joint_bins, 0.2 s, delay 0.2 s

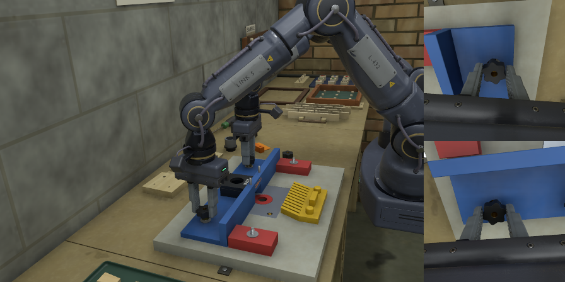R joints -33 62 12 68 -29 67 56, 477 133 66, 0 0 -100, 2 100 0, 34. L joints 1 35 -36 84 3 55 -129, 477 434 68, 0 0 -100, 99 -15 0, 34. Torso joints 521. Base. Camera 141 1087 503, 40 -85 -35, -91 -40 -6

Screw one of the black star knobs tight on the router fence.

117 127 108 128 147 124 205 46 128 128 128 128 128 128 128 0 128 128 128 128
